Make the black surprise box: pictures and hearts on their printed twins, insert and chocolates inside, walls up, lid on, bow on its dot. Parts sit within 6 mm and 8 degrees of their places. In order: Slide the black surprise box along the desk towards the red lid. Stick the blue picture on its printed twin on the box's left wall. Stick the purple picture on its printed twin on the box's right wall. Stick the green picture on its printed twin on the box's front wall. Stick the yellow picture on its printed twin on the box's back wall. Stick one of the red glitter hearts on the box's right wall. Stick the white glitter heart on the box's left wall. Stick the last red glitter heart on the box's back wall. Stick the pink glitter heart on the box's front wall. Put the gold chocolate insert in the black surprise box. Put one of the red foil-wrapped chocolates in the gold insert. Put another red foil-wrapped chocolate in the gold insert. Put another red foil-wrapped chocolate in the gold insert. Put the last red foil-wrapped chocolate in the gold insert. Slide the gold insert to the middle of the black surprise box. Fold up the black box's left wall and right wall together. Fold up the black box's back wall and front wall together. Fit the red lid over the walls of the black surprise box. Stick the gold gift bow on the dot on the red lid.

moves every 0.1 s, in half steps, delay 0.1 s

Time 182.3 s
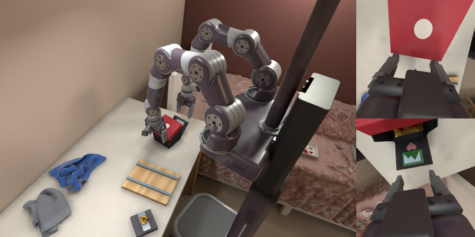C539 R523708513496600495420500560070e542584506 L488707464512597520581502442084e498585437

R490536484484498514500
R486518480484500512500
R486498480484500512500
R482482476484500514500
R478476466482500514500 L502498498
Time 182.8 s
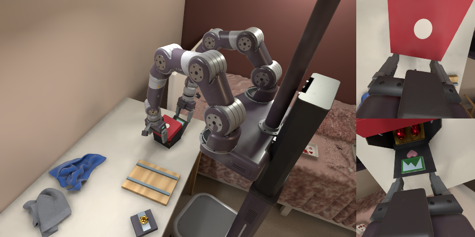C539 R520713509486597480419500559070e548591507 L488707464512597520581502442084e498586437

R470476458482500514500
R466482452482500514500
R466492452484500512500
R470504454484500512500
R474514460488500510500
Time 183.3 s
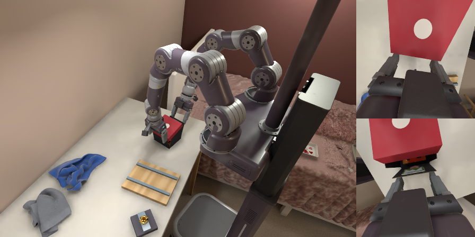C539 R512709498475591466419500559070e548593503 L488707464512597520581502442084e498585437

R478516466
R486514476 L504498502
R494506488 L508496508
R500504498 L510496512
R504510502 L510498512
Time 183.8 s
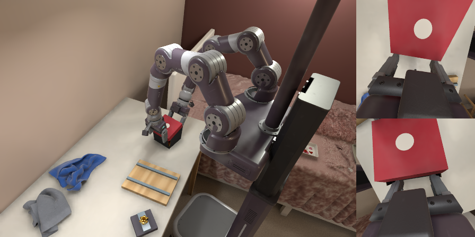C539 R508712492472588463419499559070e547597501 L489707465512597520581502442084e499585438

R506518506 L510498510
R508522508 L508498508
R514510516504500498500 L502494498498500500500
R524490528508500492500 L494488484494500502500
R532458538520500484500 L482470470488500506500
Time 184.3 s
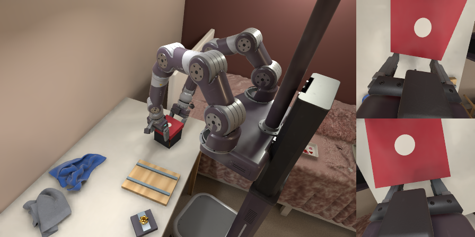C539 R510716495473589464419500559070e547599503 L490706467512598519581501442084e499584439

R534428542534500474500 L474452458482500512500
R532416538540500470500 L472448460480500514500
R526422530536500472500 L480456468482500512500
R520434524532500476500 L486466478486500510500
R514450516524500482500 L490474486490500508500
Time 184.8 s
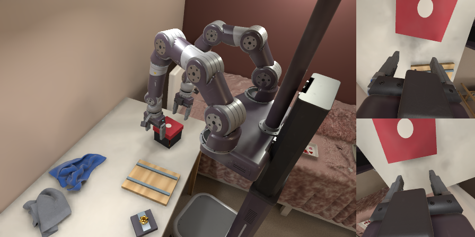C539 R517699505493599490420500560070e542574498 L484695458503600504581500442084e498571441

R510466510516500488500 L494482490494500506500
R508482504508500494500 L498490492496500502500
R504492502
hold
L502498500
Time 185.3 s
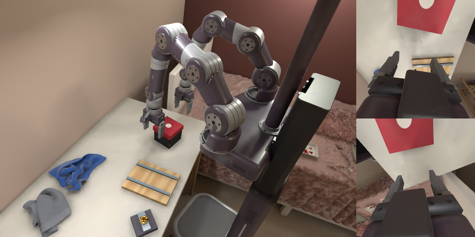C539 R519693507500600500420500560070e542570496 L483692456500600500581500442084e498569441

hold
hold
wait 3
L504498500
hold
hold
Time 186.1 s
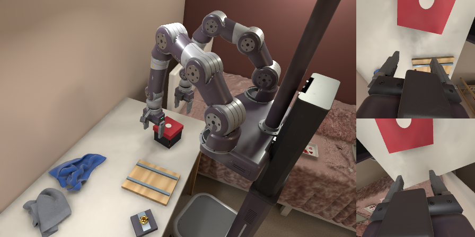C539 R519693507500600500420500560070e542570496 L483692456500600500581500442084e499569441

hold
R502480498 L502500486500484500500
R502454498 L502500470500464500500
R502418500 L502500450500438500500
R510392502500502500500e546418482 L502498434500420500500e492498484
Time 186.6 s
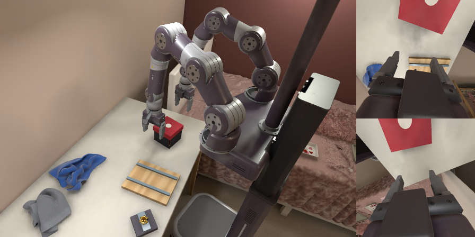C539 R519684507500600500420500560070e546563494 L483692451500600500593500463084e497568438

R544394516500514500500 L502498424500406500500
R578414532500526500500 L502500418500400500474
R606444546500536498500 L502502418500396500500
R616462552500538498500e548474512 L504500418500396500500e490498438
R608476546500536498500e566472524 L504500418500398500500e506502428
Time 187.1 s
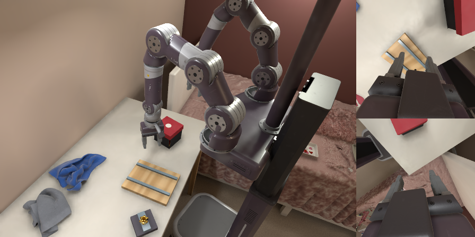C539 R538665516499600500435499576070e565545496 L483693431500600500587500550058e492567425

R590480536500530498500e558482514 L504500416500398500500
R562486524500520498500 L504502414500396500500
R536490514500512498500 L504502414500396500500e484502440
R516496506e502494506 L504502416498398500500e458498446
Re500502500 L502502418500398500500e448498442
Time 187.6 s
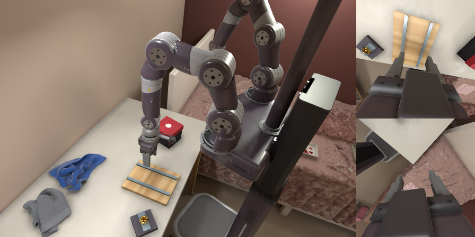C539 R553662521499600500449500586070e574542499 L484693409500600500512500599058e491566407

L504504418500396500500
L502502418500396500500
L504500418500398500500
L504500418498398500500
L502500418498396500500
